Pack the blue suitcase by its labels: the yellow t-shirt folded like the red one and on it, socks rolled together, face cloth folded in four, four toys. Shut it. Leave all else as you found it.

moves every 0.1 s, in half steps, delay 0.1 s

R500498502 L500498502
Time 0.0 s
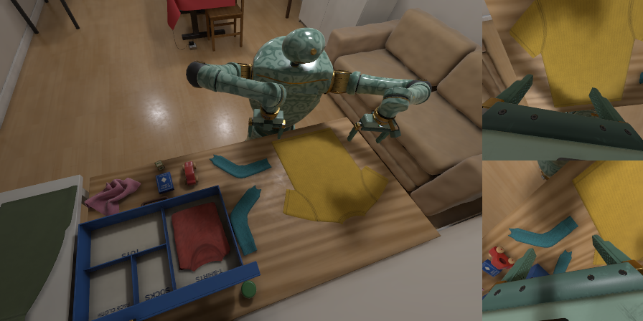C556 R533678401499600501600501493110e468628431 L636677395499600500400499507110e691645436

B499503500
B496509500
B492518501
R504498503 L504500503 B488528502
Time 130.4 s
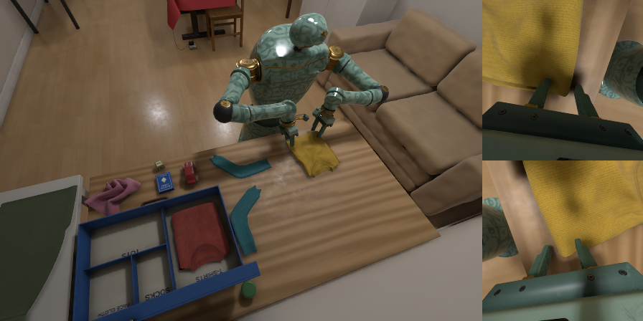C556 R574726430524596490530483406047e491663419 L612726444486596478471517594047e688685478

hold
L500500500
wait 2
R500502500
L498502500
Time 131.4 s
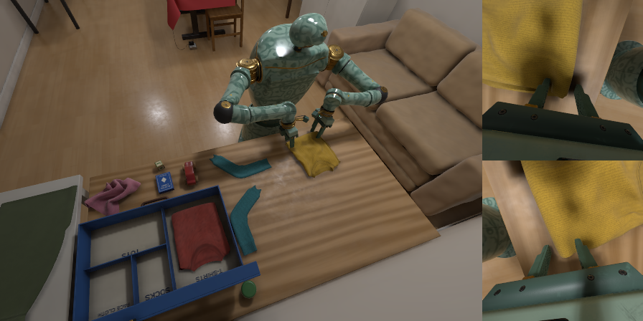C556 R574727429525596490530482406047e491664419 L611727444485596478471517594047e687686478

R502504500 L500504500
R500502500500500500495 L500502500500500500494
R500502498 L500502498
R501502496500500500493 L501500496500500500495
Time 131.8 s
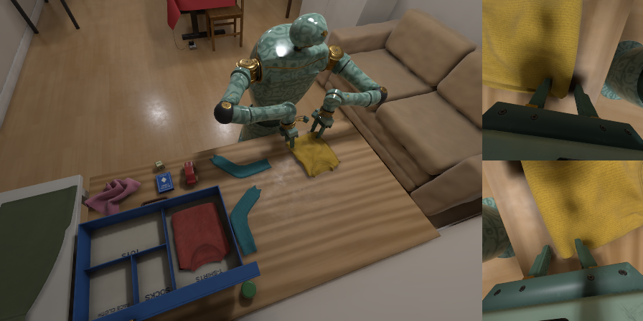C556 R574728429525596490530482406043e491664419 L611727444485596478471517594041e687686478

R503502494 L501500494
R503502494500500500493 L501500494500500500494
R503500492 L501500494
R501500494500500500495 L501500494500500500493
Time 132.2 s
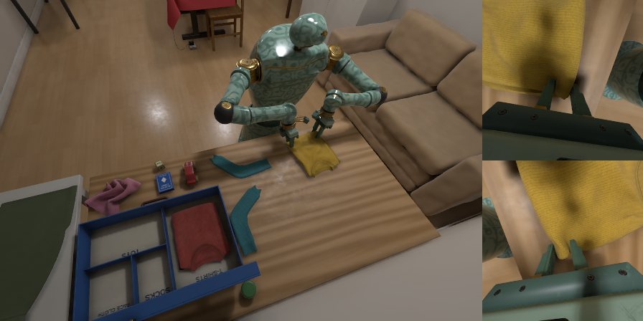C556 R575728428525596490530482406029e491664419 L611728443485596478471517594031e687687478

R501500494 L501502494
R501502494500500500494 L501502494500500500495
R501502494 L501500494
R501502494 L501500494
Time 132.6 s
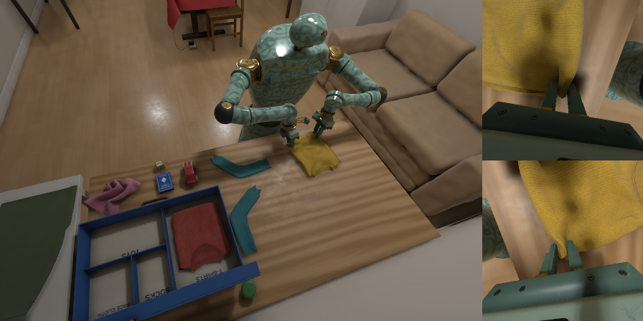C556 R575728427525596490530482406019e492664419 L612728442485596478471517594019e687687478

L501502496
R500502498500500500491 L500502498500500500490
R500502500500500500491 L500502498500500500490
R500504500502502500494 L500504500500500500495
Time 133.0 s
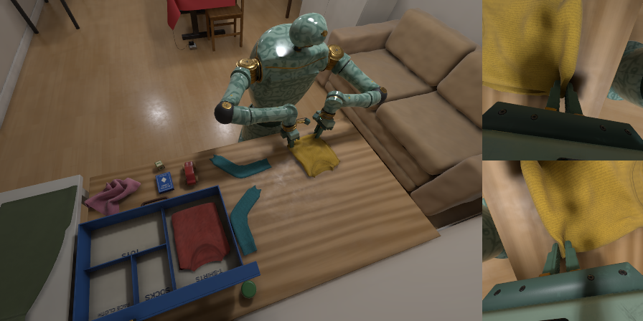C556 R576728426525596490530482406011e492664419 L612728441485596478471517594010e687687478

R500504500502502500494 L500504500500500500495
L500502500500500500495
R500502500
L502504500
hold
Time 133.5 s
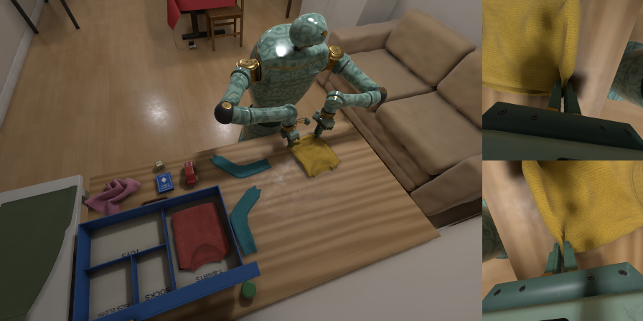C556 R576728426525596490529483406007e492664419 L612728441485596477471518594007e687687478

hold
R500488498 L501488496
R501470496 L504472491
R501452494 L505452483
R502440490 L508440479
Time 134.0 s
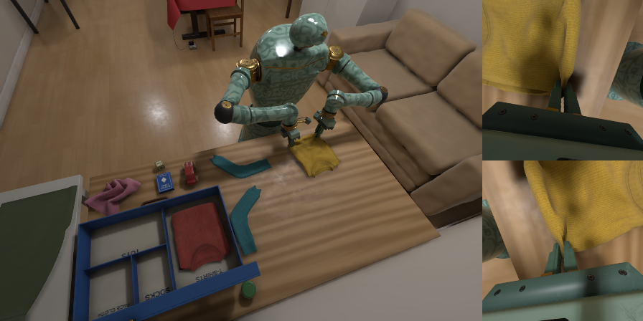C556 R576725426525596490529483406007e492663419 L612725440485596478471517594007e687685477

R504434487 L508436477
R507436483 L509436473
R508436479498500500500 L510438469
R507438473496500499500 L508438467498500500500
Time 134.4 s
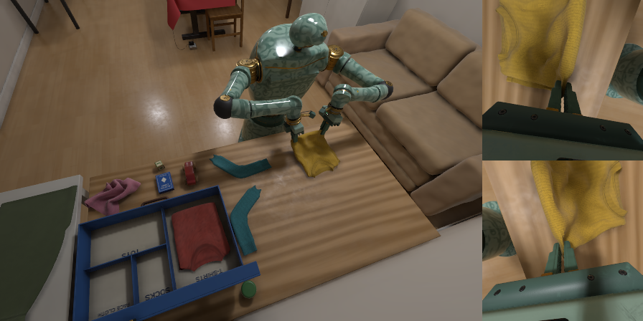C556 R577712423525596490529483406007e491656420 L614712435485596478471517594007e687675475

R508440467 L508440465
R511442461498500500500 L511442463496500499500e490470490
R514442458496500499500 L511444461e488474490
R514446458 L513446460496498499500
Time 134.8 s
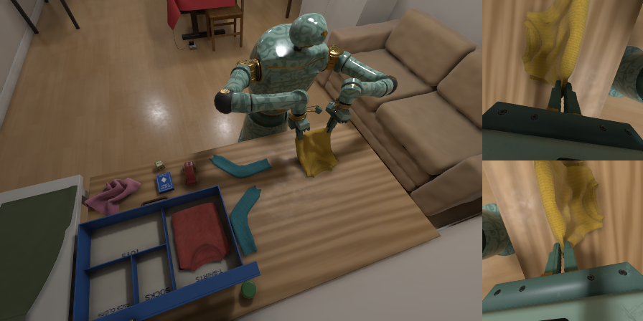C556 R579699416525596488529481406007e493650421 L616699427485596476471519594007e685667473

R512448455496500499500 L514448456496498497500
R513450452494500499500 L512450453496500497500
R513454450494500499500 L513454450494500499500
R515458450494500499500 L516458448494500499500
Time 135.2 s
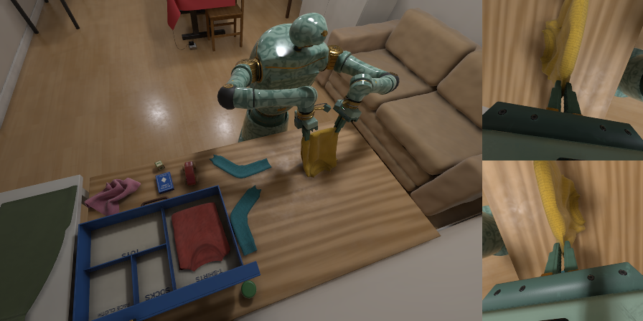C556 R582688406526596486529478407007e496644421 L619688418487596475471521593007e682661470

R516458448 L518458446494500499500
R516456446494500499500 L516456446494500497500
R514454446492500499500 L516454448492500497500
R514452448490500498500 L515452450492500499500
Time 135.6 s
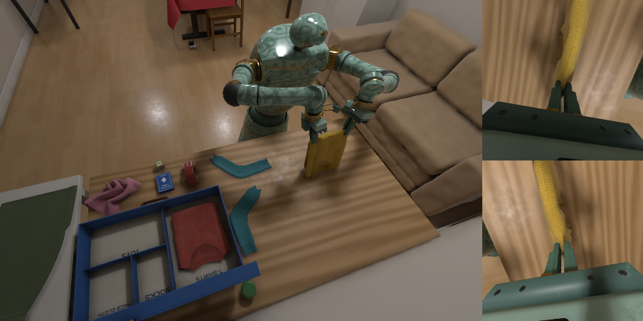C556 R586679395526595483529476408007e502640421 L623680406487595472471524593007e678656467

R515452450491500496500 L515452450490500498500
R515450452491502496500 L515452450489498496500
R512446453491502496500 L513448452489498496500
R511444459490500498500 L512442457489500496500
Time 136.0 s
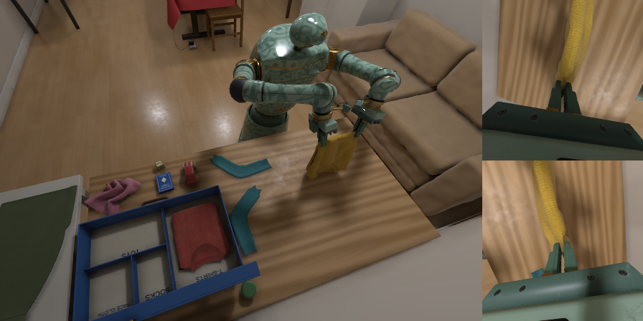C556 R589669384528593478529470409007e508636422 L626670395489594466472529591007e672652464

R511440463488500498500 L511440463488500498500
R510436467489500496500 L510436467488500498500
R509434473489500496500 L509432471489500496500
R506436477490500498500 L506434477491500496500
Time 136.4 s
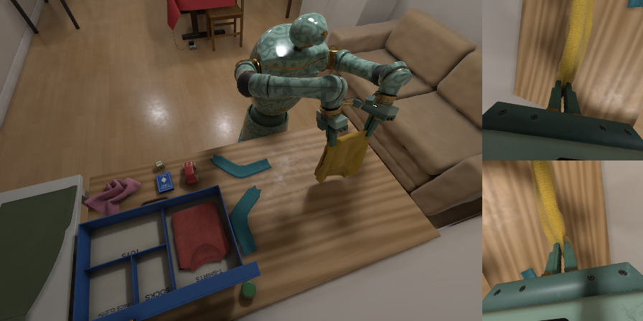C556 R592657376530591472528463411007e515631424 L629657387490591460472536589007e665645462

R505448485492500499500 L503446484492500497500
R504464491494500499500 L502462490492500499500
R501480496 L501480494
hold
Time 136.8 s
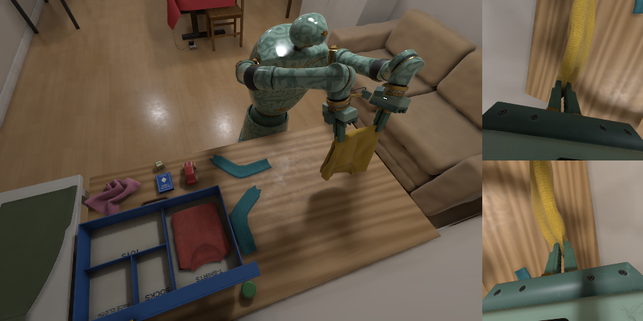C556 R593646372531589468528459413007e521626427 L630646383492589456473541587007e659639462

R500498502498500500500
hold
hold
hold
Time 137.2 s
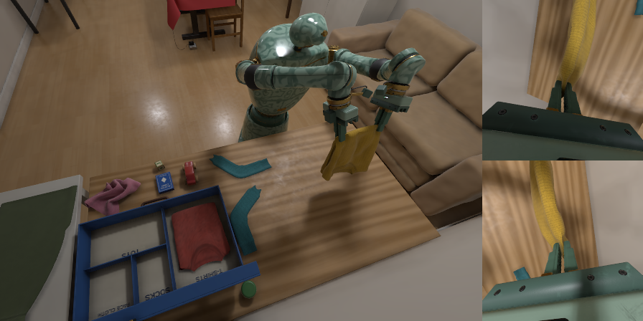C556 R593645372531589467528458414007e521626427 L630646383492589455473542587007e659639462

hold
hold
hold
hold
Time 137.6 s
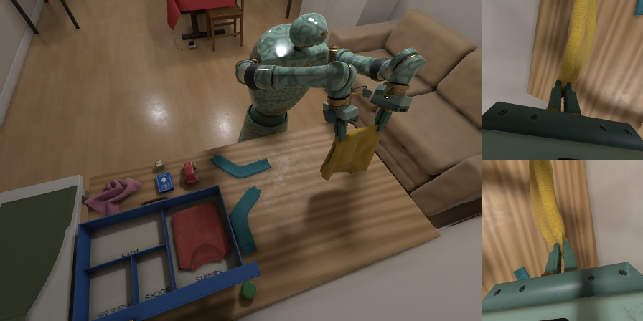C556 R593645372531589467528458414007e521626427 L630646383492589455473542587007e659639462

hold
hold
B501497500
B502492500
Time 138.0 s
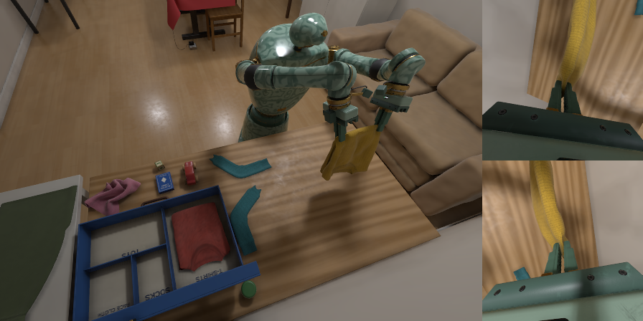C556 R593646372531589467527458414007e521626427 L630646383492589455473542587007e659639462

B503485500
B505479500
B506472500
B507465500
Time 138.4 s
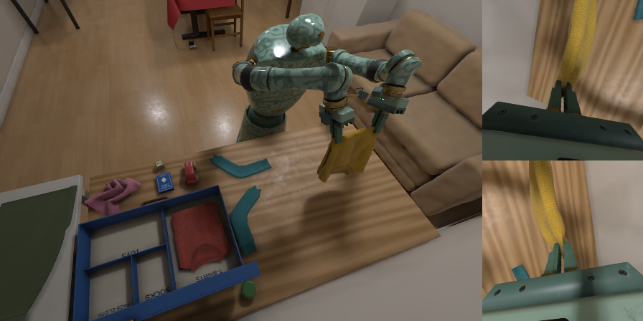C556 R588645369531589467528458414007e516626424 L625646380492589455473542587007e654639459

B509459500
B511453500
B512448500
B512444500
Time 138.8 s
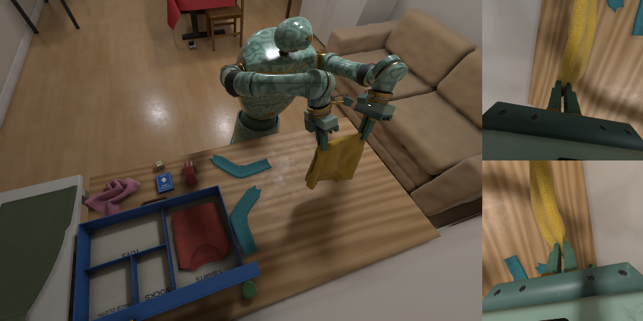C556 R573645360531589467527458414007e501626415 L610646371492589455473542587007e639639450

B513440499
B514435499
B515432500
B515430500
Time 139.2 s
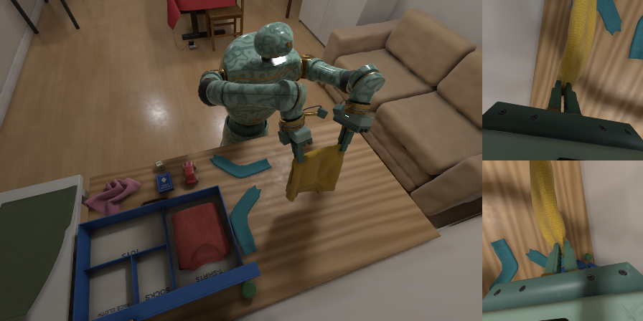C556 R550645348531589467527458414007e478626403 L587646358492589455473542587007e616639437

B516429499
B516428499
B516427500
B516427500
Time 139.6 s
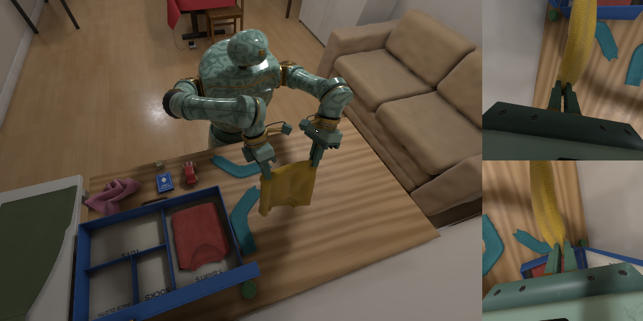C556 R523645332531589467527458413007e451626388 L560646343492589455473542587007e589639422

B516428500
B515430500
B515432499
B514435499
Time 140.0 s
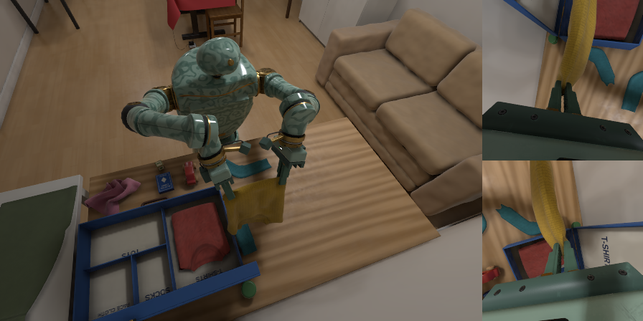C556 R496646317531589467527458413007e424626372 L533646327492589455473542587007e562639406

B513439500
B513443500
B512448500
B510453500
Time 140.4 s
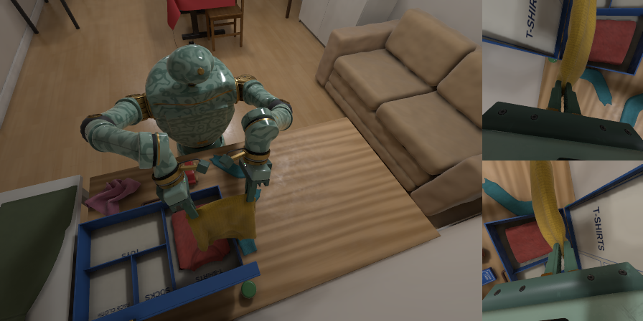C556 R475646305531589467527458413007e400626359 L512646316492589455474542587007e538639393

B509458499
B508464499
B506471500
B505478500
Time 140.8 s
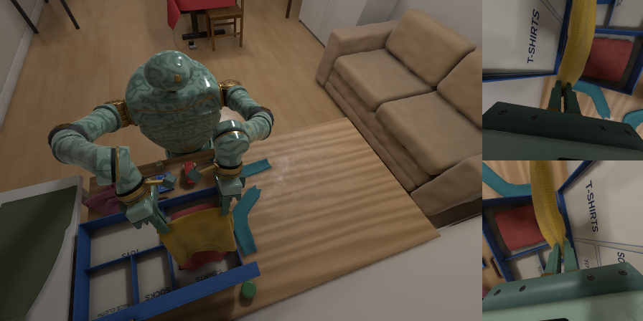C556 R456645294531589467527458413007e384626350 L493646305492589455474542587007e522639384

B504484500
B502491500
hold
hold
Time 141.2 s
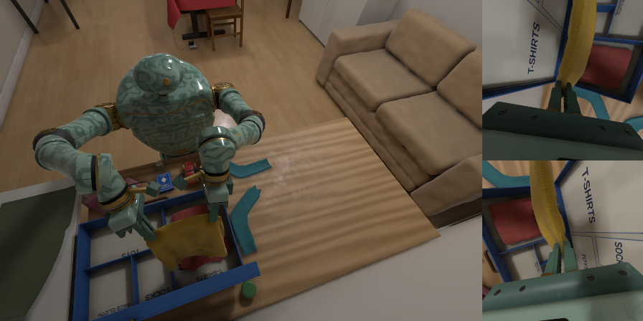C556 R449646290531589467527458413007e378626346 L486646301492589455474542587007e516639380

hold
hold
hold
hold
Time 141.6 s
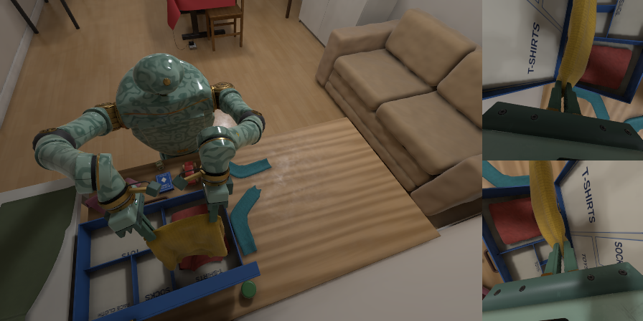C556 R450646291531589467527458413007e377626346 L486646301492589455474542587007e516639380

hold
hold
hold
hold
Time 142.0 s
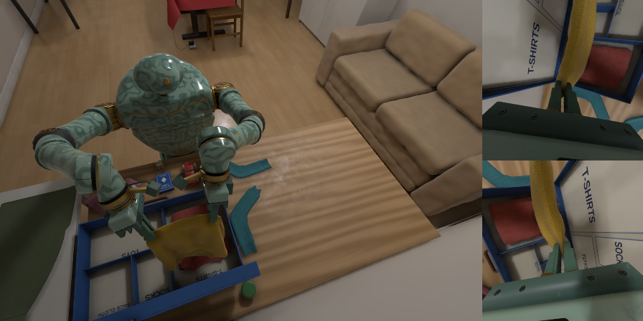C556 R450646291531589466527458413007e378626346 L487646301492589455474542587007e516639380

hold
hold
hold
hold
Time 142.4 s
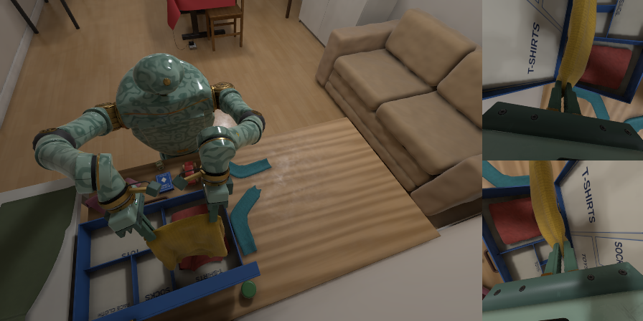C556 R450646291531589466527458413007e378626346 L487646301492589455474542587007e516639380

hold
R505508497 L504508499
R509518494 L509518494
R514528488 L516528491
R515534486 L518532491
R514540488 L516538493
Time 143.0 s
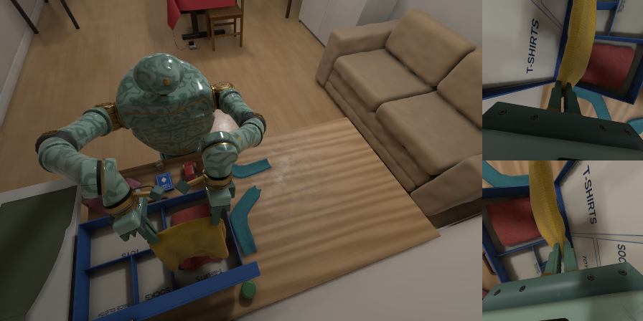C556 R452649289531589467527458413007e379628345 L488650300492589455474542587007e517641380

R512542490498500498500 L514540492
R507544493 L507544495
R502544498 L504544499
R500544500502500500500 L500544500500498500500
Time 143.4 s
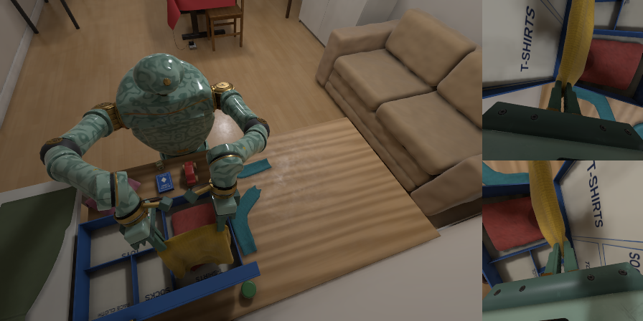C556 R454659287532589466527458413007e379633342 L491658298492589455474542587007e521647379

R500544502 L500544502502498500500
R499544506504500501500 L499546506504500501500
R496544511504498501500 L498544512504500501500
R492536521504500501500 L494538523506500501500
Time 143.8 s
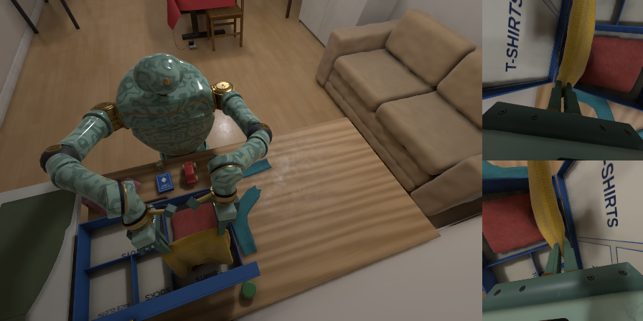C556 R454668287531589468527459413007e377637340 L491668298492589456473541587007e524654379

R490530533506500501500 L490530533506500501500
R489528539508500503500 L489528537508500503500
R489530537508500503500 L491530537508500503500
R489530537508500501500 L491532537508500501500
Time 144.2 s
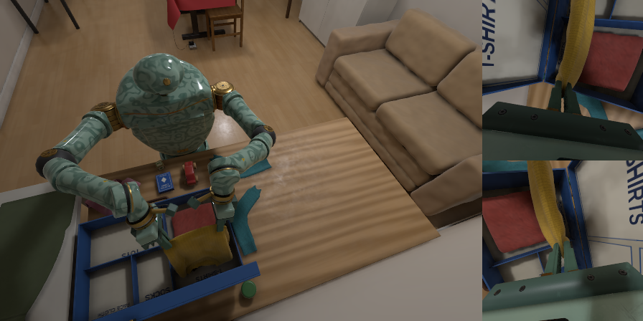C556 R452676293530591472527463411007e372640339 L490676304491591460472537589007e529658381

R489530537508500501500 L489530537508500501500
R489530537508500501500 L487528536508502501500
R492530535508500503500 L489530537508502503500
R493524529506498503500 L493524529508500503500
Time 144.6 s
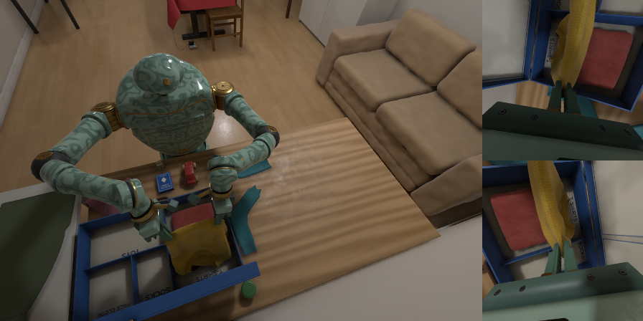C556 R450683300529593477528469409007e367643338 L487683311489593464472532591007e533661384

R494516521504500501500 L496516522
R496506511
R499500504502500500500
R500498502 L500498502502500500500
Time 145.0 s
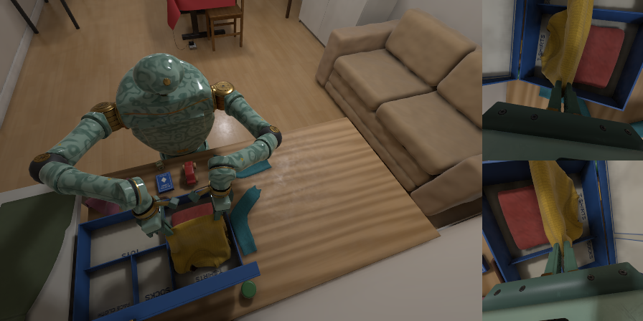C556 R449687304528594479528471408007e365644338 L486687316488594467471528592007e535663385

hold
hold
hold
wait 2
R496508509502500500500 L496506509
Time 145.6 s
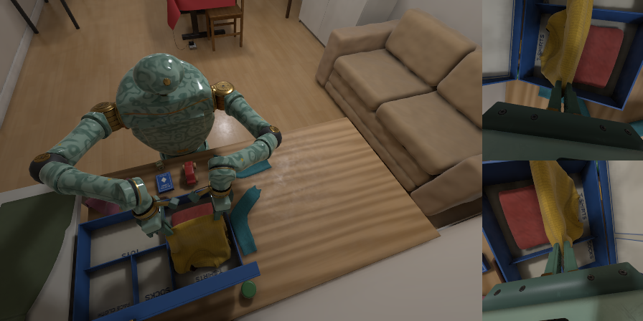C556 R449687304528594480528472408007e365644338 L486687316488594468471528592007e535663385

R494516519504500501500 L495516517502500500500
R491526527506500501500 L493526527506500501500
R490530533506498501500 L490532533508500501500
R490534535506498503500 L490536535506500501500
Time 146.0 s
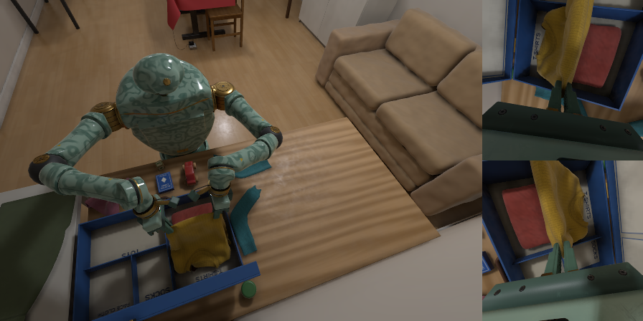C556 R448690307527595482528475408007e364646338 L485690319488594470471526592007e536664386

R490536535506500503500 L490536535506500501500
R490538533508500501500 L490538533508500501500
R490538533508500501500 L490538533508502503500
R490538533508500501500 L490538533508500503500
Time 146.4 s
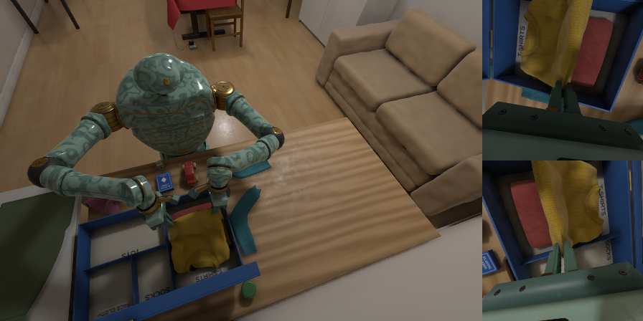C556 R445698314526596487529479407007e361649337 L483698326487596474471521593007e539668388

R492538533508500503500 L492538533508500501500
R490540533508500503500 L490538531508500501500
R490540531510500502500 L490540531509500504500
R493542527510500502500 L493542529509500504500
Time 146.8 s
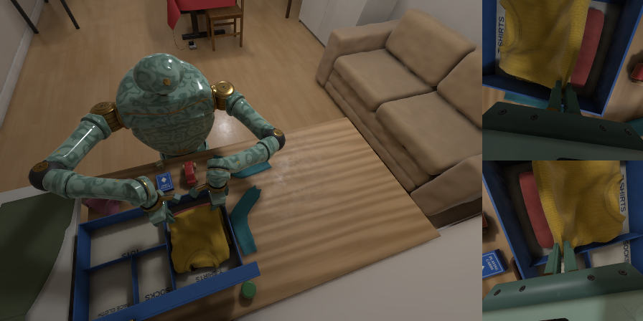C556 R443707321524597492529484406007e359654337 L481707332485597479471516594007e541673390

R493544525508500503500 L493544525508500501500
R494544521508500503500 L494544521508500501500
R492544519506500501500 L495542517508500501500
R496536513504500501500 L496536513
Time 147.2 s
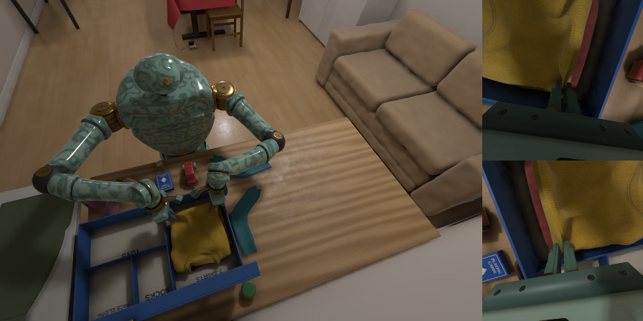C556 R442716326522597497529491405007e358659336 L479716337483597485470510595007e542678392

R496524509504500501500 L498524510502502500500
R499514506 L499514506
R498510502 L500510502502500500500
hold
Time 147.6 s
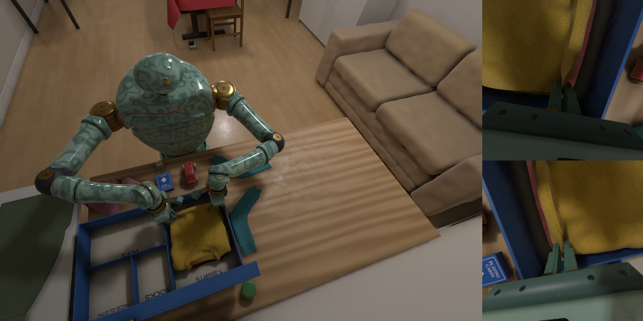C556 R441721328522597499529493405007e357662336 L479721339483598486471508595007e542681393

hold
hold
hold
hold
hold
hold
hold
L502510500
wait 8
R500506498502500502500 L502508500504500501500
R500504500504500503508 L502506502508500501509
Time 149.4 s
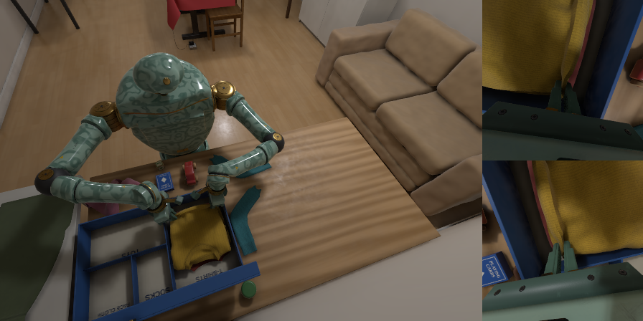C556 R441721328522597500529493405007e357662336 L478721339483598486471508595007e542681393

R500502502506498503500 L500504502510500502500
R499498504508498503510 L499502504508500501510
R497500508508500503500 L499502508506500501500
R496498509506500503508 L498500510506500501508
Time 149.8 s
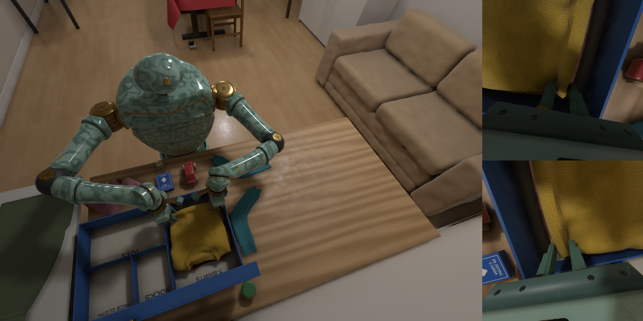C556 R441721329521598503530497405025e358662336 L478720340481598491471503596025e542680392

R496490509 L498492510506500501500
R495478505502500500500 L503480509
R492456501 L507458505502500500500
R490436498502500500500 L509436504e504464499
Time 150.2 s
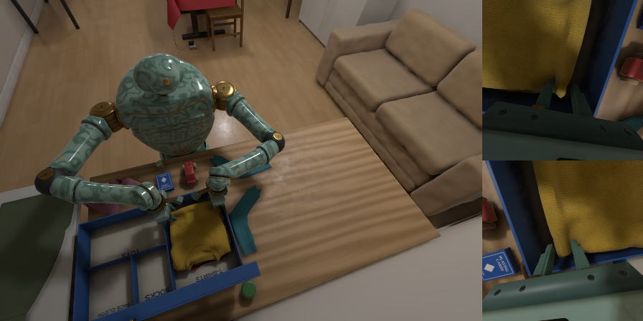C556 R440719330519598506530500405033e358660336 L478719342480598494470500596033e542678392

R491426496 L512426502
R491426492 L514426499
R490426488 L515428495
R490430486 L514432492
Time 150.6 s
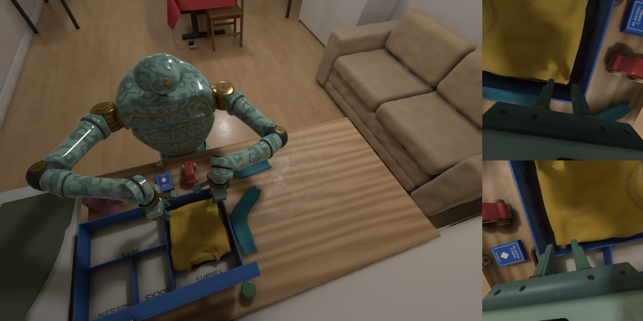C556 R438704329519598507530501405033e356653338 L481704342480598495470499596033e543669392

R494446489 L511446494
R497462491 L507462495
R499480496 L505480497
hold
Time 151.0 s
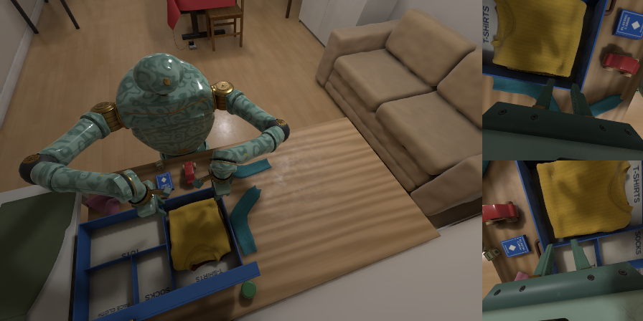C556 R437693326519598507530501405033e356647339 L483693341480598495471499596033e543661392

hold
hold
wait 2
B497504500
B492511500
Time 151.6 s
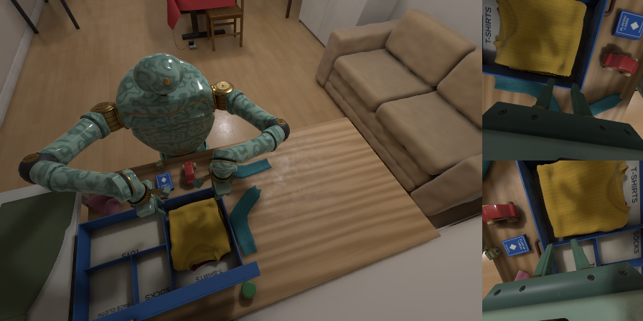C556 R437692326519598507530501405033e356646339 L484692340480598495471499596033e543660392

B487519500
B482527500
B478534499
B474539499
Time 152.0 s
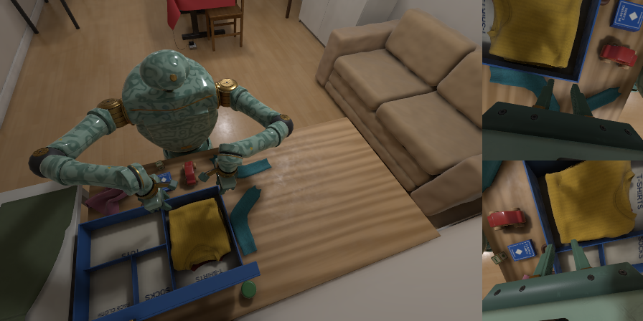C556 R442692333519598507530501405033e362646346 L489692347480598495471499596033e549660399

B470543500
B468547500
B467549499
B467549499
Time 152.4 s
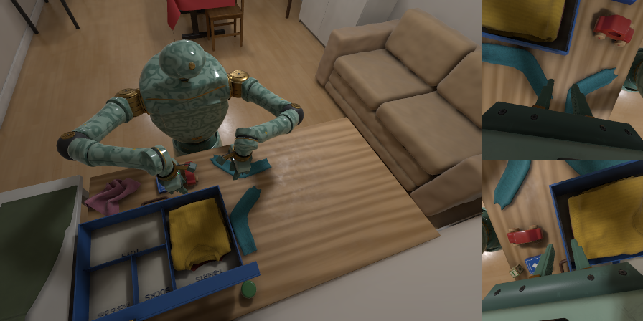C556 R456692350519598507530501405033e375646363 L502692364480598495471499596033e562660416

B468547500
B470545500
B473541500
B476535500
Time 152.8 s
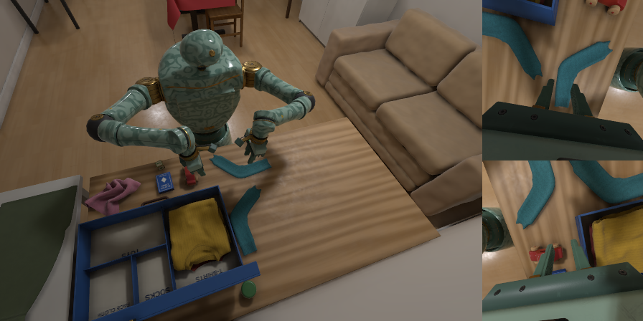C556 R469692367519598507530501405033e390646382 L516692381480598495471499596033e577660434

B480528500
B485521500
B491514500
hold
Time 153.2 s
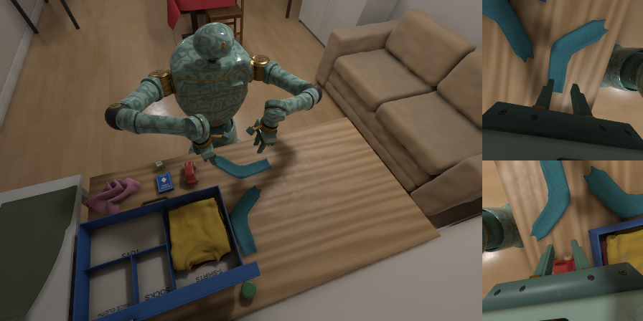C556 R480692380519598507530501405033e400646394 L527692394480598495471499596033e587660446

hold
hold
hold
hold
